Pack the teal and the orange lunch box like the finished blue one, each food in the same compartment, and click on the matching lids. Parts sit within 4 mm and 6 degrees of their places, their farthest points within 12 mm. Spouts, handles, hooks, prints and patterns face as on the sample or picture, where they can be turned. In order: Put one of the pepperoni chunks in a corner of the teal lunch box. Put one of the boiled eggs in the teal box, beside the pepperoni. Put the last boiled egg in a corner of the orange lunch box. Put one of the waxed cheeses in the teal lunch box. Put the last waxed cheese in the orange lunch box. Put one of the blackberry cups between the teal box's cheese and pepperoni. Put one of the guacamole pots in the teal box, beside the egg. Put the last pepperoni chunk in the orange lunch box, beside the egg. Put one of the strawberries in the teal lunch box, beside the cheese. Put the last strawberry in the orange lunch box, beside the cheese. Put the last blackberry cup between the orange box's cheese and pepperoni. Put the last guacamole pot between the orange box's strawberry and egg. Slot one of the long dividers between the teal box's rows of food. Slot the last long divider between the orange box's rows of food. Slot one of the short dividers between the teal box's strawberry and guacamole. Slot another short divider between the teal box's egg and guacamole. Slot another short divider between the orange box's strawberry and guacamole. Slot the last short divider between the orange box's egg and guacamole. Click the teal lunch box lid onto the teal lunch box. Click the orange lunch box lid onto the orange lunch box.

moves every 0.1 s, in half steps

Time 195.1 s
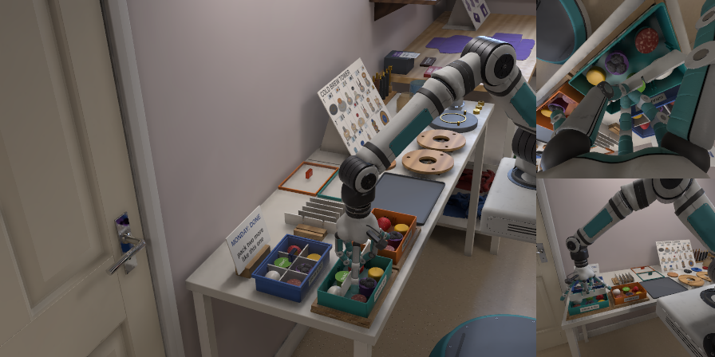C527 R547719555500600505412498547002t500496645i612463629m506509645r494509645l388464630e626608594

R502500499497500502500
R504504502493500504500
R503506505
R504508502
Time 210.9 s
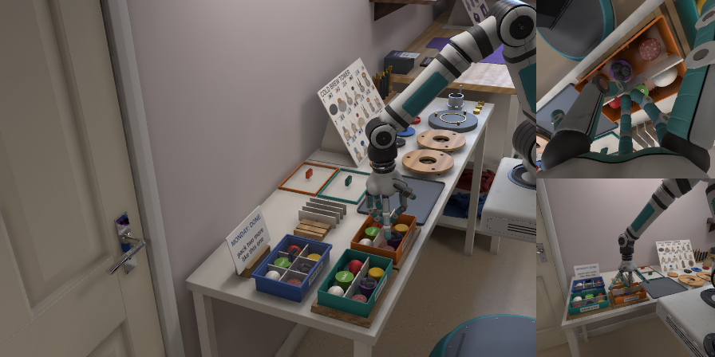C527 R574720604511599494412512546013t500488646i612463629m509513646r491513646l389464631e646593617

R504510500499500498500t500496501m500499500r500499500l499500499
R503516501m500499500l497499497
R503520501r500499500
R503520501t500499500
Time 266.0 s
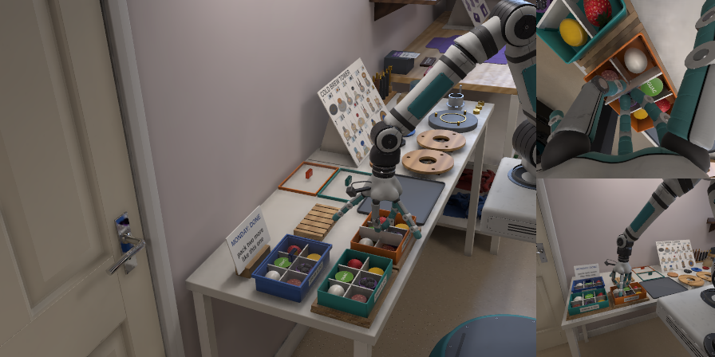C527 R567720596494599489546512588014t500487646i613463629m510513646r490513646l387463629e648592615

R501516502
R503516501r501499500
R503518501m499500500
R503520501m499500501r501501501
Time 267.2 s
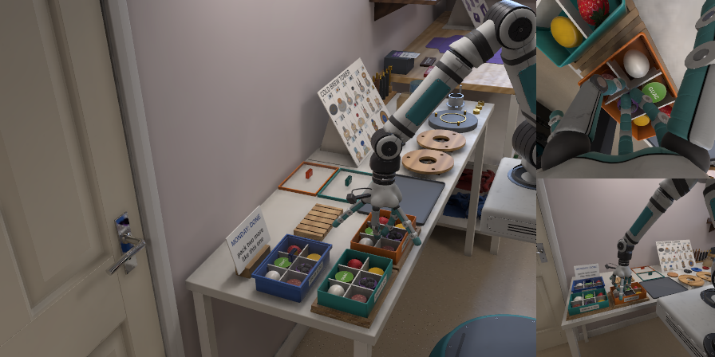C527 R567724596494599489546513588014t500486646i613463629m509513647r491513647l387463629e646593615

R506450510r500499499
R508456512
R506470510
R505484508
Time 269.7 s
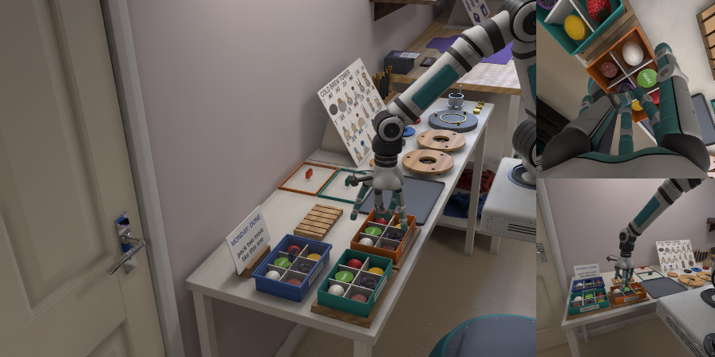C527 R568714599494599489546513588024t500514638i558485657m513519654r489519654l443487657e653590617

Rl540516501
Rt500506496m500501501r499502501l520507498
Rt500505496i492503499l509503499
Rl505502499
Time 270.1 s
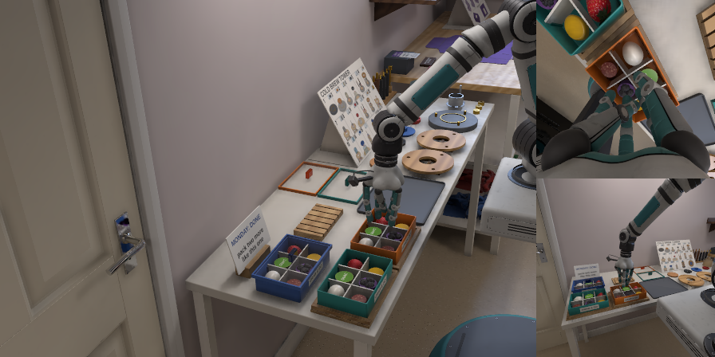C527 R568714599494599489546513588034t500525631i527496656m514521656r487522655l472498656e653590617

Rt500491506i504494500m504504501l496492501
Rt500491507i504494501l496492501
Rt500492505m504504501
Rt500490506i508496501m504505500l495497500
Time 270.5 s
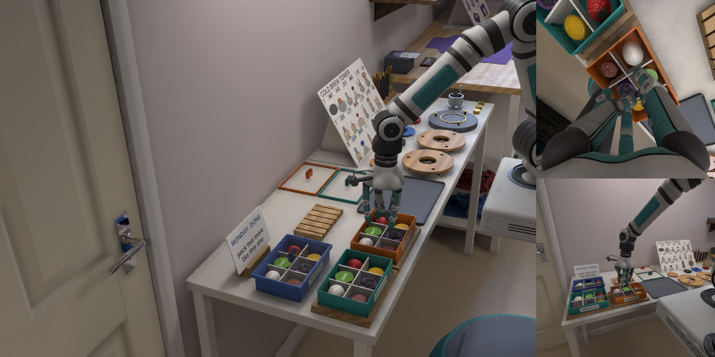C527 R568714599494599489546513588032t500516637i531490657m518525657r487522655l469490657e653590617

Rt500485509i507497500m504505500l494498500
Rt500480511i507498500m504505500
Rt500479510i509497500m506508501l494498500
Rt500479508i511496500m506509501l494498500
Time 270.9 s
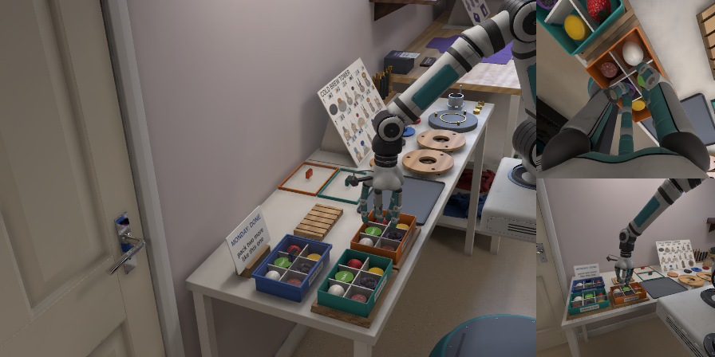C527 R568714599494599489546513588032t500493649i540487657m523532657r487522655l463488657e653590617

Rt500480506i512496500m506508500l494498500
Rt500480505i512496500m505507500l493497500
Rt500479503i513496499m505507500l493497500
Rt500478502i511496499m506508499l492497499
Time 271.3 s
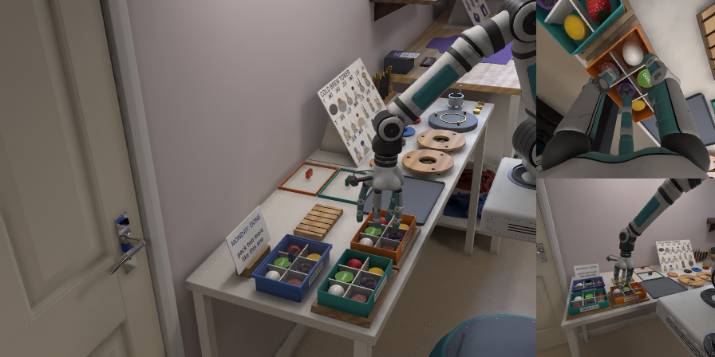C527 R568714599494599489546513588057t500467656i554482656m529541657r487522655l455485657e653590617

Rt500477501i511497499m505507499l492498499
R502500503502498496500t500477500i511497498m505507499l491497499
R504502507505492492500t500477498i509497498m507509499l489497499
R508506512509482487500t500477497i507497498m507509498l489496499
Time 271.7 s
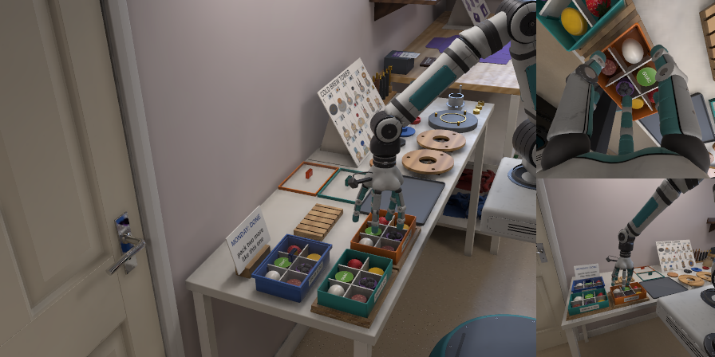C527 R569714600498600491542509590084t500437655i566479655m536550656r487522655l444482656e652591616

R512510516510472479500t500477495i509497497m506508498l490497498
R514512517510474479500t500478494i509497497m506508498l490497498
R511510517508484486500t500478492i510497497m507509497l491497498
R511506514503492493500t500479490i511497496m506509497l490496497
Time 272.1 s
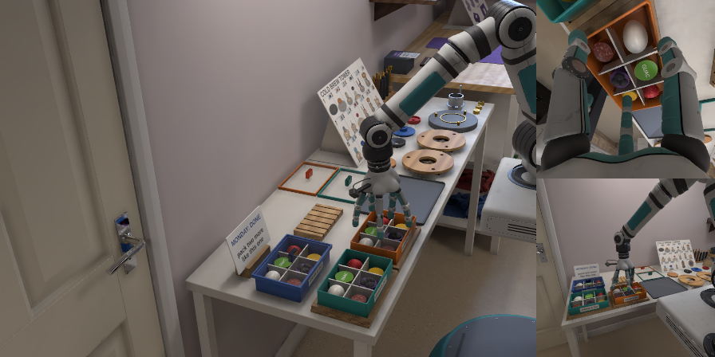C527 R571717603512599499527498596111t500408648i577475651m544560653r487522655l433478653e645593615

R510500508t500481490i510497496m506508497l490497497
Rt500483489i509497496m506508496l490497497
R503498501t500484488i509497496m506508496l490497496
Rt500487489i509497495m506508496l490497496
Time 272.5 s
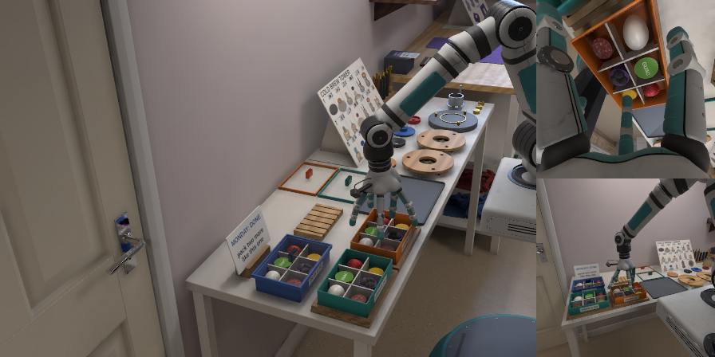C527 R572717604512599499527498596134t500386633i588472647m551569649r487522655l421474650e645593616

Rt500488488i508497495m506509495l491497496
Rt500492492i507497495m506508495
Rt500497497i509497494m506508495l496499498
Rt500503501i510497493m506508494
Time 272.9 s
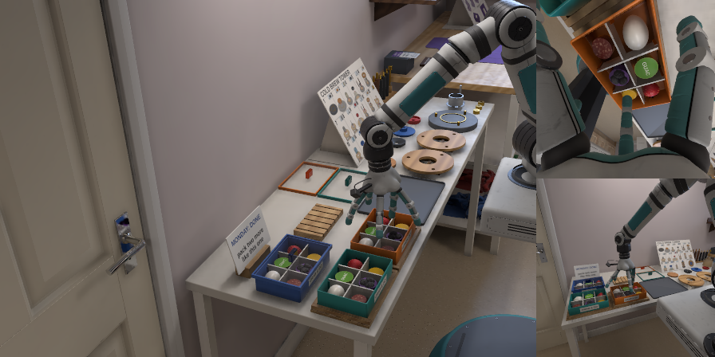C527 R572717604512599499527498596148t500378625i597468640m558579643r487522655l414472646e645593616

Ri510497493m506508494
Rt500503502i510497493m505507494
Ri509497492m505507494
Ri507498494m505507493
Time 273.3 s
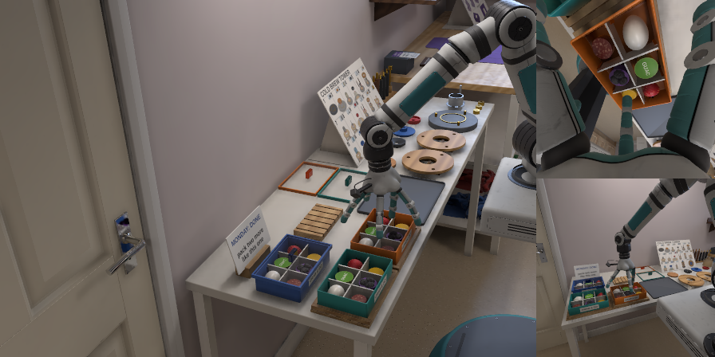C527 R572717604512599499527498596152t500381627i609465632m564588636r487522655l413472646e645593616

Rm505507493
Rm505506494
Rm503504496
hold
hold
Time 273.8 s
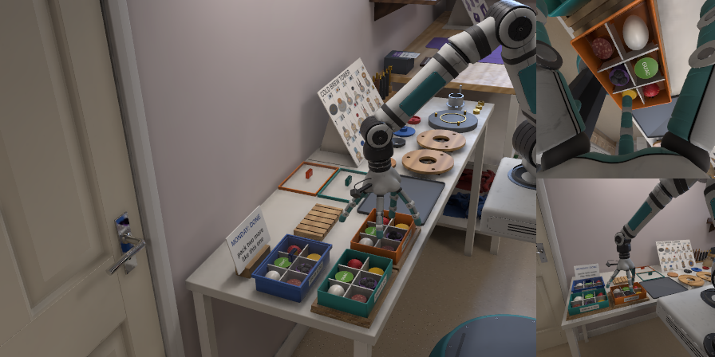C527 R572717604512599499527498596158t500381627i612464629m569594630r487522655l413472646e645593616

hold
R501512502
R500526500
R502534499
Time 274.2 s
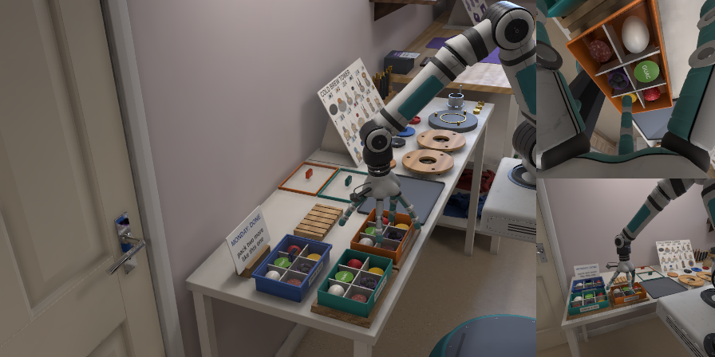C527 R572721604512599499527498596158t500381627i612464629m569595629r487522655l413472646e643594615

R503534501501500502500
R503528501
R501518502
R502508499
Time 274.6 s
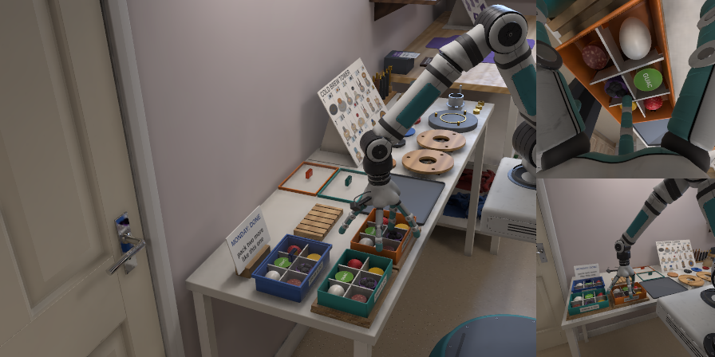C527 R572727604512599499527497596158t500381627i612464629m569595629r487522655l413472646e639596615

R503500498
R503498498
R503498498
hold
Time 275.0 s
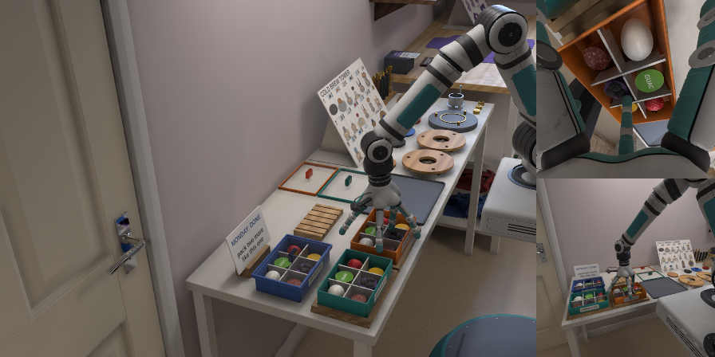C527 R572727603512599499527498596158t500381627i612464629m569595629r488522655l413472646e639596615

hold
R501498502
R502496503
R502488503
R501476502
R501456502
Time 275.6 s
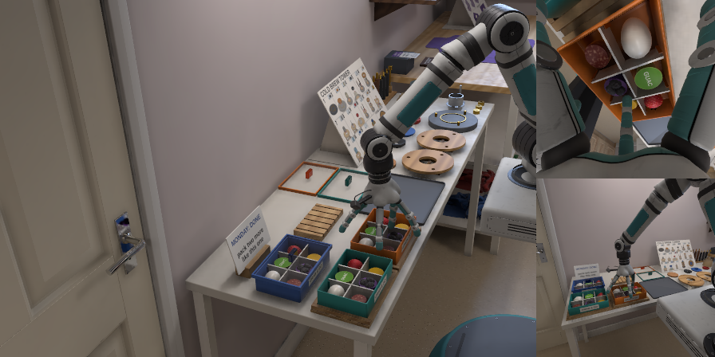C527 R572725604512599499527498596158t500381627i612464629m569595629r488522655l413472646e641595615

R503442501
R503450501
R503466501
R503482501
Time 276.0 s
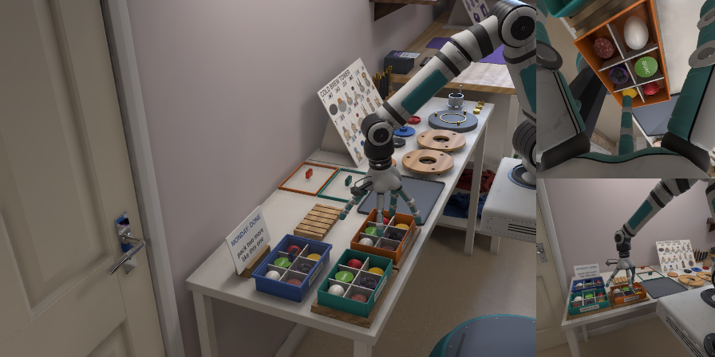C527 R572715604512599499527498596158t500381627i612464629m569595629r488522655l413472646e647593616

R501490502
hold
R503498501
hold
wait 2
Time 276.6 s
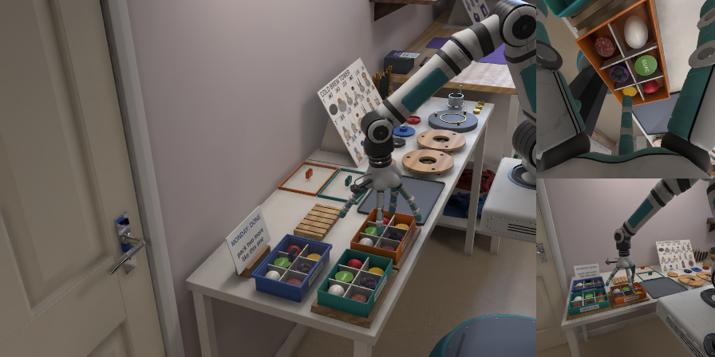C527 R572714604512599499527498596158t500381627i612464629m569595629r488522655l413472646e647592616

R487502494494496502500
R468506487485488502500
R446510478473478506500
R430512471466472510500
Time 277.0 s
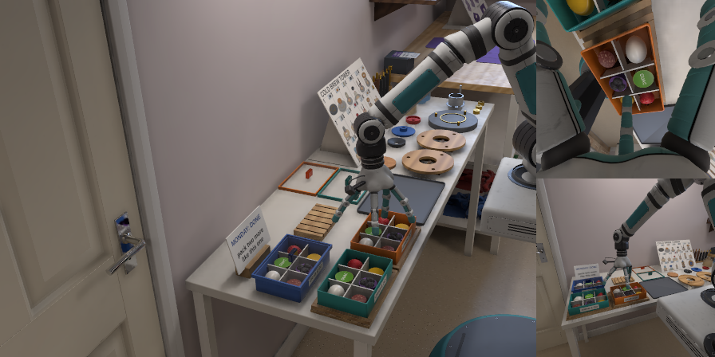C527 R565715600511599489518509598158t500381627i612464629m569595629r488522655l413472646e641595616

R440506477475480509500
R463500483486490504500
R485494491
hold
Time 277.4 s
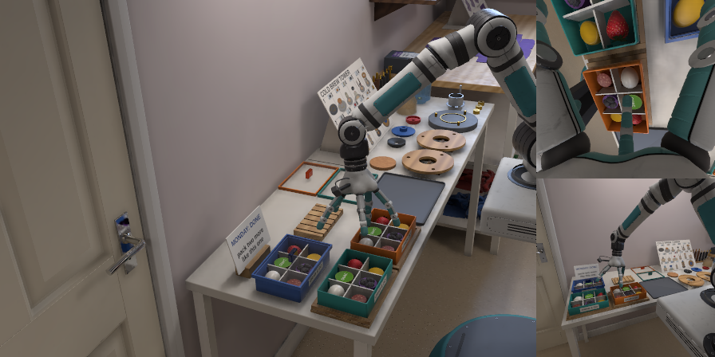C527 R555716596509597477507522597158t500381627i612464629m569595629r488522655l413472646e634598617

R503496501
hold
hold
R501510502
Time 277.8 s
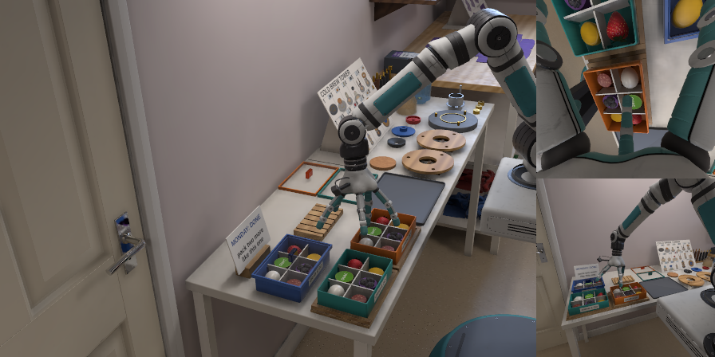C527 R555716596509597477507522597158t500381627i612464629m569595629r488522655l413472646e634598617

R502526503
R502534503
R503536501499500503500
R503530501
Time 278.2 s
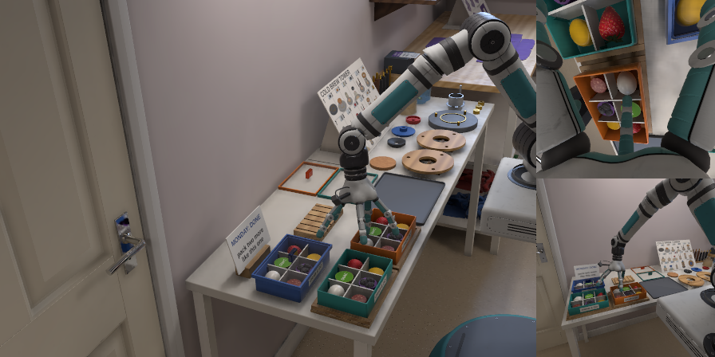C527 R555724596508597477507522597158t500381627i612464629m569595629r488522655l413472646e631600617

R503518501
R502508499
R501502497
R500498496
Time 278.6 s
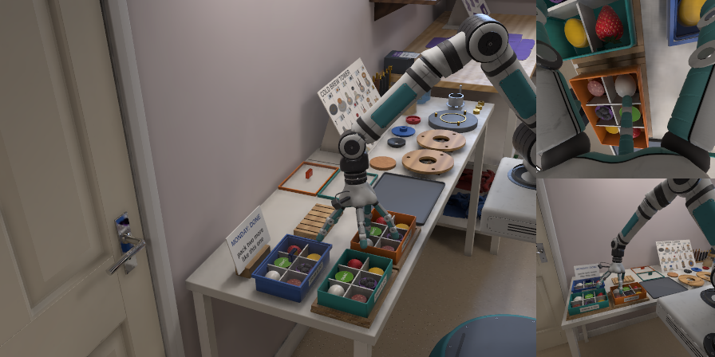C527 R555726595508597477507522597158t500381627i612464629m569595629r487522655l413472646e629601616

R501498494
hold
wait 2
R502496503
R502488503
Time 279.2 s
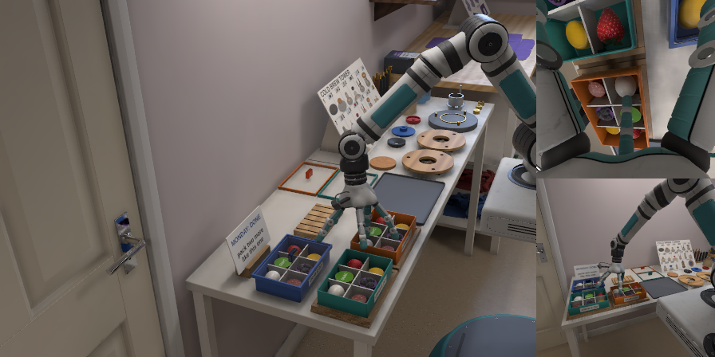C527 R555726595508597477507522597158t500381627i612464629m569595629r487522655l413472646e629601616

R502476503
R504460502
R503448501
R501454502
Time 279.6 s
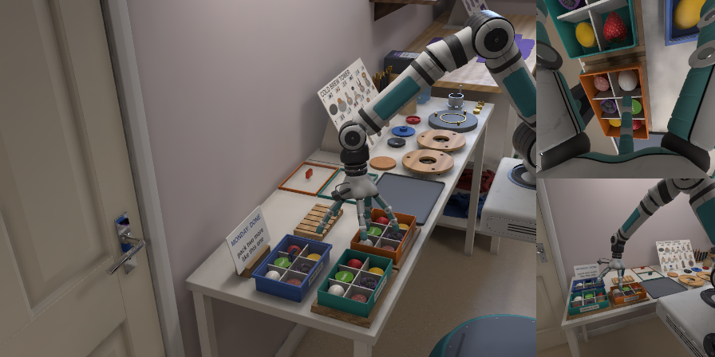C527 R555718595507597477507523597158t500381627i612464629m569595629r487522655l413472646e634599617

R503470501
R503484501
R503492501
hold
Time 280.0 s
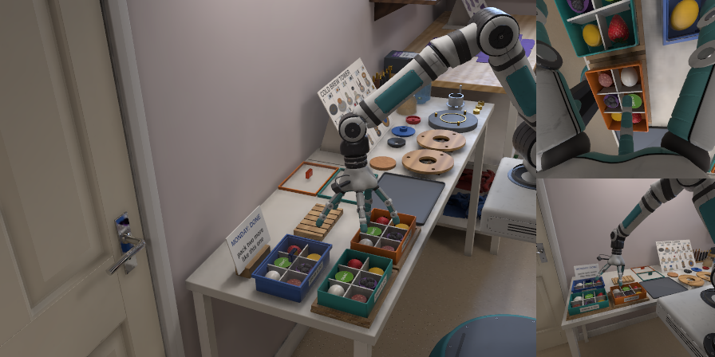C527 R555714595508597477507522597158t500381627i612464629m569595629r487522655l413472646e635598617

hold
hold
R511500510504500495500
R520502520508498490500
R535506540515496483500
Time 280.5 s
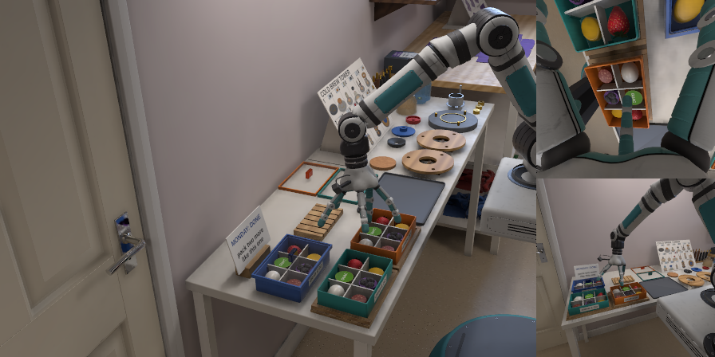C527 R557714597512597480507519598158t500381627i612464629m569595629r487522655l413472646e635598617

R549512554523496473500
R555514560527496468500
R551512558526496469500
R540508544516496480500
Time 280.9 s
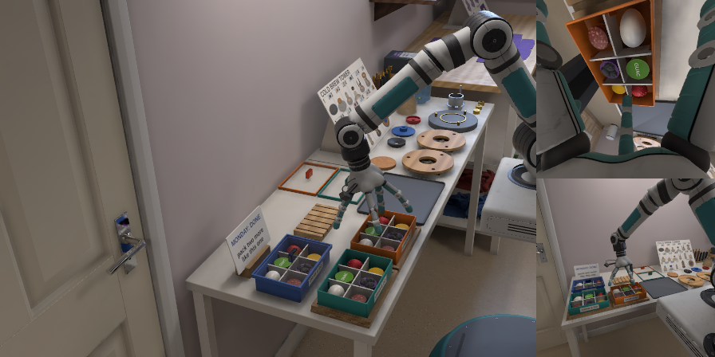C527 R568717610532595498506500600158t500381627i612464629m569595629r487522655l413472646e631600617

R524506527507498493500
R513502513503500498500
R508500505
hold
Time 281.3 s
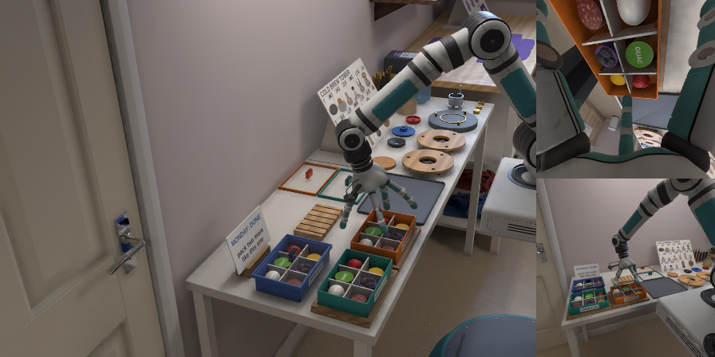C527 R571718614536593502506496600158t500381627i612464629m569595629r487522655l413472646e631600618

hold
hold
R503512501
R503526501
R503536501501500502500
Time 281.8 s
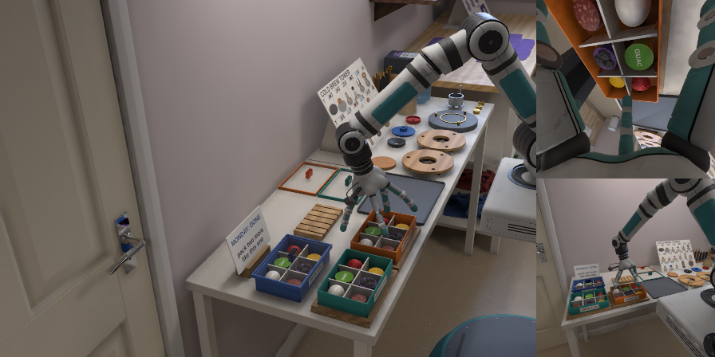C527 R571721614536593502506496600158t500381627i612464629m569595629r487522655l413472646e630601617

R503536501
R503528501
R501520502
R499510503
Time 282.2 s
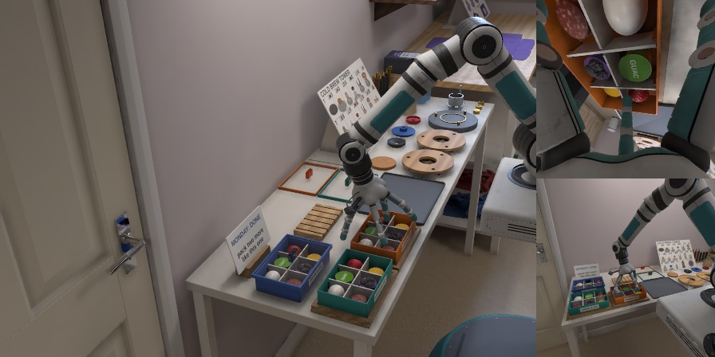C527 R571728614536593502506496600158t500381627i612464629m569595629r487522655l413472646e626603617

R499500506
hold
R502498506
R500498507
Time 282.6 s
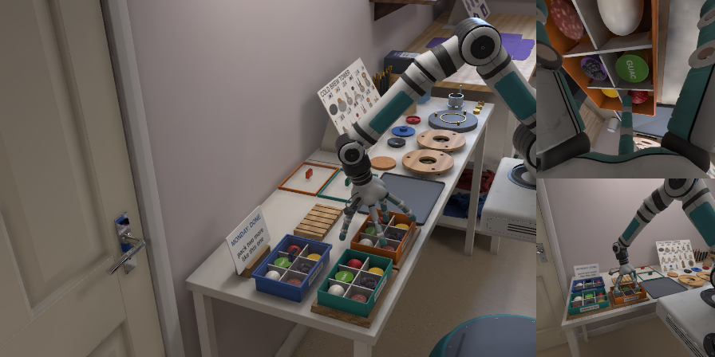C527 R571729615536593502506496600158t500381627i612464629m569595629r487522655l413472646e626603618

R497498507
R499498506
R502498506
hold
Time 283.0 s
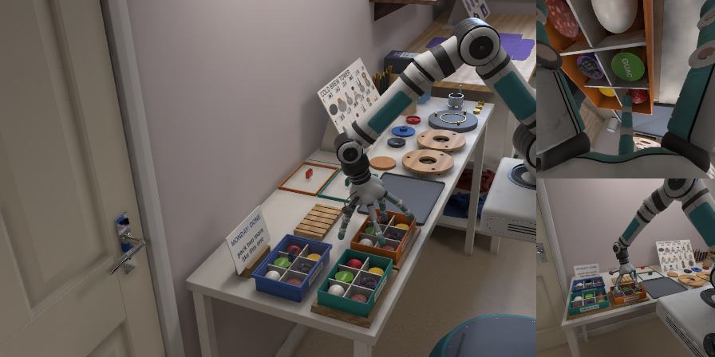C527 R570728616536593502506496600158t500381627i612464629m569595629r487522655l413472646e626604618

hold
R502500499
R503496498
R503484498
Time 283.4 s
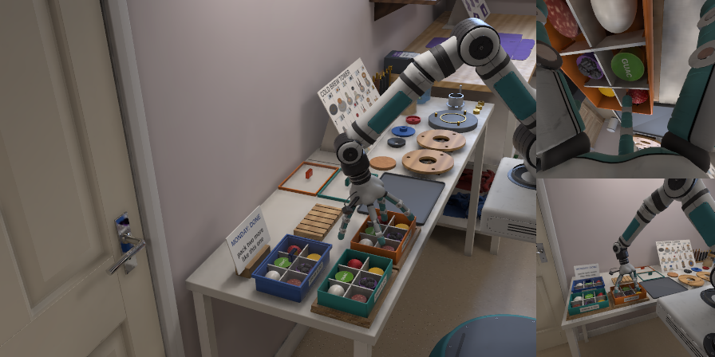C527 R570728616536593502506496600158t500381627i612464629m569595629r487522655l413472646e626604618

R503470501
R504446507
R509428513
R513442520
